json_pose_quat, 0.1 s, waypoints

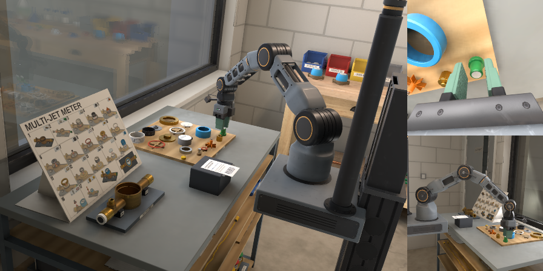R 487 -353 56, 0 0 -100, -18 -98 0, 31. Base. Camera -25 1240 694, 32 -87 -38, -92 -39 10
{"arm": {"position": [0.487, -0.353, 0.056], "rotation": [0.002, -0.996, 0.088, 0.001], "gripper": 0.031}, "base": [0.000, 0.000, 0.000]}

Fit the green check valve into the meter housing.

{"arm": {"position": [0.488, -0.353, 0.048], "rotation": [0.001, -0.996, 0.088, 0.000]}}
